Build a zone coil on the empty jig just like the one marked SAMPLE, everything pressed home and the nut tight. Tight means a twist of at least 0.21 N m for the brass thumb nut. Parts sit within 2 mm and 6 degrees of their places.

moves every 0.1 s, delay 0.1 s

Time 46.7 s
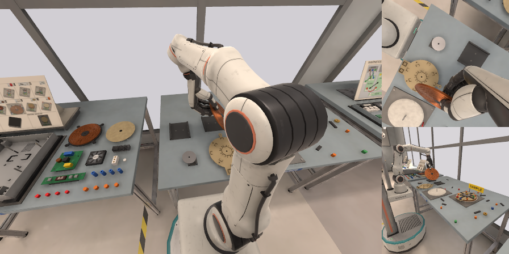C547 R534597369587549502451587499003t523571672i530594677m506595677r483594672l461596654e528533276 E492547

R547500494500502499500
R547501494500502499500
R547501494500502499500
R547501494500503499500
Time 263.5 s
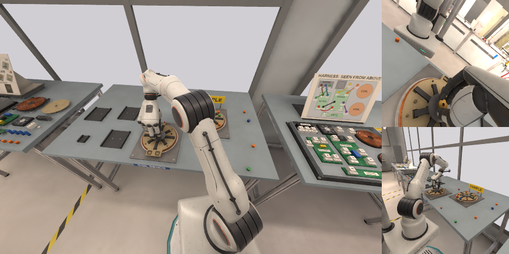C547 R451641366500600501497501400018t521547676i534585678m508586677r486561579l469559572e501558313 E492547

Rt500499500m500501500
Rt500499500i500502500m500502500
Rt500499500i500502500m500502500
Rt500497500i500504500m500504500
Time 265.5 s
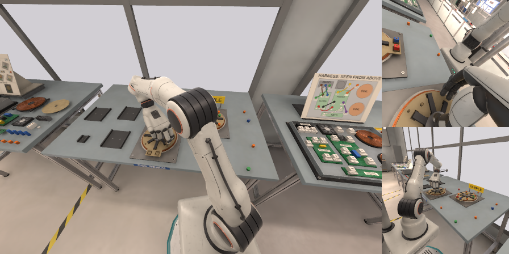C547 R462642359498600500569501428044t526534677i534600678m509600678r486557594l469555584e500550302 E492547

R499500494500474499500t494500500
R497499497500474499500t494498500
R495499500500474499500t495496500
R493499502500474499500t496494501
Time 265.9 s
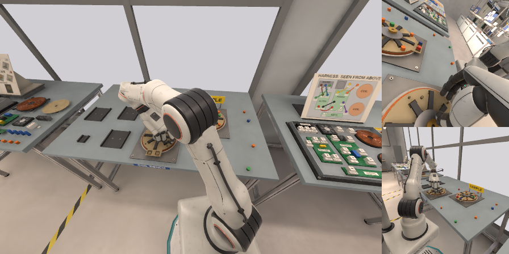C547 R461642358499600499589501455040t521538676i534600678m509600678r486557594l469555584e499548298 E492547

R492499505500474500500t498493501
R492500508500475500500t500494501
R493499510501475500500t502498500
R493499511501475500500
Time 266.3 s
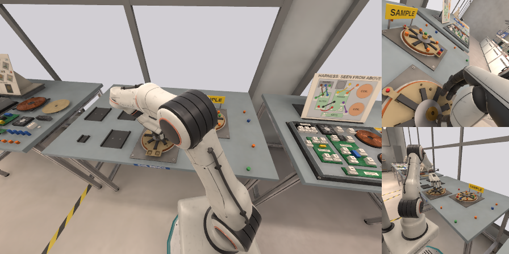C547 R457642361499600499600500497046t517532676i534600678m509600678r486557594l469555584e498546292 E492547

R493498513501475500500t504499501
R494499515501475500500t505500501
R495499515501475500500t505502500
R496498516501475501500
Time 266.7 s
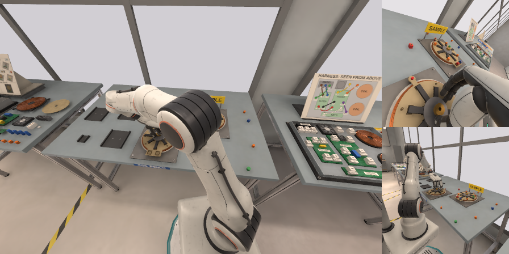C547 R454642367501600499594500535050t519529677i534600678m509600678r486557594l469555584e500544289 E492547

R498498516501475501500t505505499
R500499516501476501500
R502499515501476501500t502507499
R503498514501475501500t500507499
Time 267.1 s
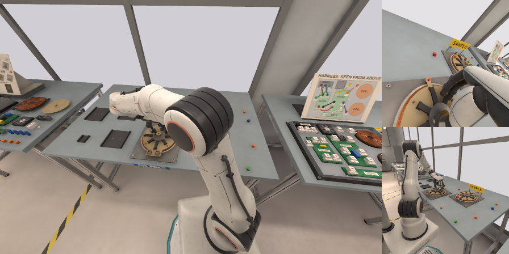C547 R453642374501600499573501568049t525529677i534600678m509600678r486557594l469555584e505541286 E492547

R504498511501475500500t499508499
R506499508501476500500t497506499
R506499505501476501500t496505500
R507499502501475501500t495501500
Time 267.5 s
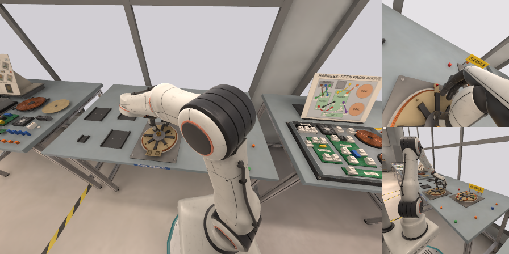C547 R454642378502600499548500588042t526537676i534600678m509600678r486557594l469555584e510538283 E492547

R506499498501475501500t494499500
R505499495501475501500t495496500
R502499493501475502500t497495501
R501500491500475502500t498494501
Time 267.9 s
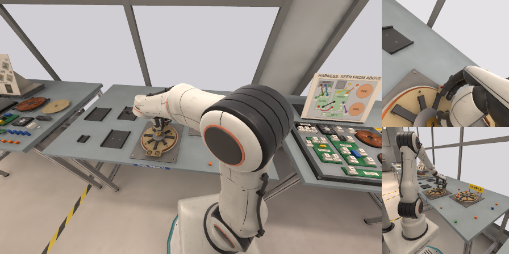C547 R455642378501600501506499600039t519539676i534600678m509600678r486557594l469555584e520534275 E492547

R499500489500475501500t500493501
R497499488500475501500t501494501
R494499488500477501500t502495500
R493499489500478501500
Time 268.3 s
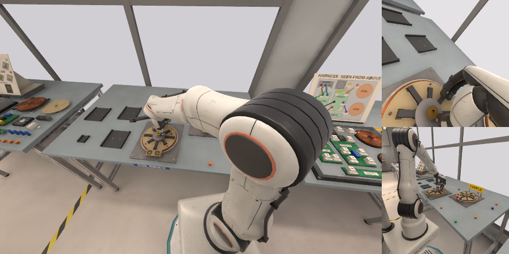C547 R453642374502600501469499595047t518532677i534600678m509600678r486557594l469555584e525533271 E492547

R492499489499479501500t504498500
R493499491499481501500
R493499491499482501500t503501500
R492499491499482502500t502502500
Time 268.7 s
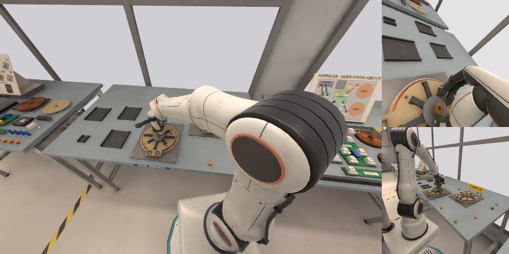C547 R450642369502600502441500581049t521529677i534600678m509600678r486557594l469555584e527532270 E492547

R490499492499482502500t502503500
R490499493499482501500t501504500
R489499493499480501500
R488499493499478501500t500504500
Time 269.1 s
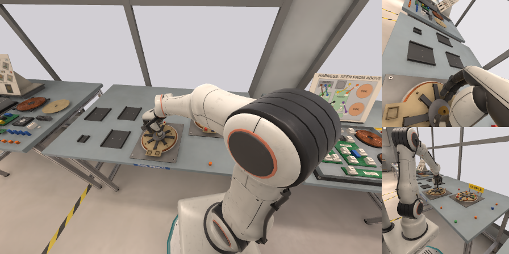C547 R445642366502600502420500560048t522530677i534600678m509600678r486557594l469555584e526533272 E492547

R487499494499476501500t500505500
R486498496499475502500t500506499
R488499499498475502500t499507499
R490499501498475501500t497507499
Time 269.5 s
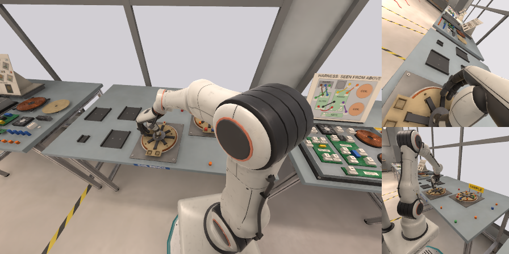C547 R440642364501600503404500527046t525532677i534600678m509600678r486557594l469555584e522534280 E492547

R493499502499475501500
R497499503499475501500t494502499
R501500503498474501500t494499500
R504500504498475500500t495497500
